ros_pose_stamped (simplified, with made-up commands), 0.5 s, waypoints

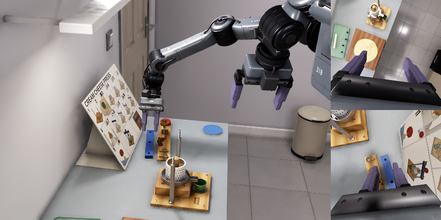R 552 -451 104, 13 50 -86, 96 -27 -1, 37. L 379 173 504, 1 -35 -94, -99 9 -4, 94. Base. Camera 729 1018 907, -14 -89 -44, -99 15 3
right_pose: {position: {x: 0.5516, y: -0.4514, z: 0.1041}, orientation: {x: -0.768, y: -0.583, z: -0.209, w: 0.164}}
right_gripper: {position: 0.0370}
left_pose: {position: {x: 0.3787, y: 0.1727, z: 0.5038}, orientation: {x: 0.659, y: -0.730, z: 0.136, w: 0.116}}
left_gripper: {position: 0.0940}
base: {forward: 0.0000, left: 0.0000, turn_left: 0.000}

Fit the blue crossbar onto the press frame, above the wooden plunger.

right_pose: {position: {x: 0.5486, y: -0.4668, z: 0.0607}, orientation: {x: -0.737, y: -0.629, z: -0.187, w: 0.164}}
left_pose: {position: {x: 0.3786, y: 0.1727, z: 0.5038}, orientation: {x: 0.659, y: -0.730, z: 0.136, w: 0.117}}
base: {forward: 0.0001, left: 0.0000, turn_left: 0.000}
